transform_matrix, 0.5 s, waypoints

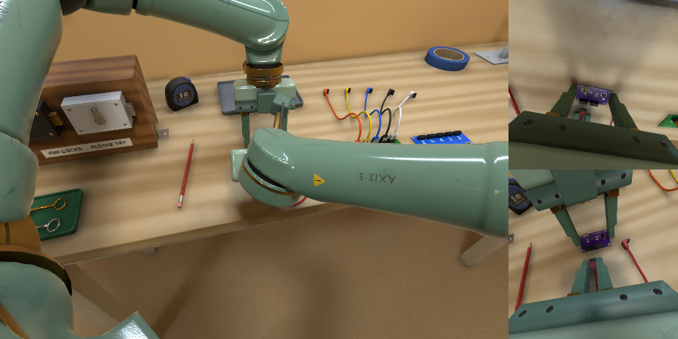R 499 268 18, 51 49 -70, 69 -72 0, 13. L 553 305 14, -18 -18 -97, 70 -71 0, 59. Camera 217 51 383, 52 44 -73, 64 -77 0
right matrix: 0.508 0.695 0.510 0.499 0.489 -0.719 0.494 0.268 0.710 -0.002 -0.705 0.018; gripper: 0.013
left matrix: 0.689 0.703 -0.178 0.553 0.679 -0.712 -0.182 0.305 -0.254 0.004 -0.967 0.014; gripper: 0.059

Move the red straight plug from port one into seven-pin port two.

right matrix: 0.504 0.700 0.505 0.520 0.494 -0.714 0.496 0.263 0.708 -0.001 -0.706 0.017; gripper: 0.000
left matrix: 0.690 0.702 -0.177 0.552 0.677 -0.712 -0.187 0.305 -0.257 0.009 -0.966 0.012; gripper: 0.049
